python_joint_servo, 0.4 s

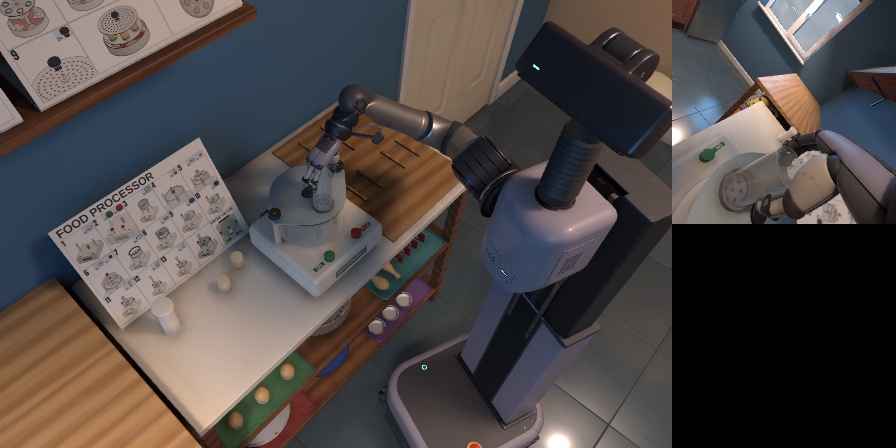R joints 143 136 67 123 -92 -85 -28, 310 -405 282, 11 3 -99, 93 35 11, 52, tips 10 7 104, 20 71 106, 4 71 105, -8 36 47. Torso joints 840. Base. Camera 663 388 1257, -27 -54 -80, -90 44 0
arm.servo_j([2.489, 2.379, 1.176, 2.141, -1.602, -1.480, -0.497])
arm.gripper.move(0.052)
arm.move_thumb(0.010, 0.007, 0.104)
arm.move_index(0.020, 0.071, 0.106)
arm.move_middle(0.004, 0.071, 0.105)
arm.move_ring(-0.008, 0.036, 0.047)
torso.move(0.840)
base.move(0.000, 0.000, 0.000)

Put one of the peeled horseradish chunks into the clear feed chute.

arm.servo_j([2.495, 2.324, 1.226, 2.138, -1.563, -1.517, -0.447])
arm.gripper.move(0.059)
arm.move_thumb(0.013, 0.003, 0.104)
arm.move_index(0.020, 0.075, 0.105)
arm.move_middle(0.005, 0.074, 0.105)
arm.move_ring(-0.008, 0.034, 0.055)
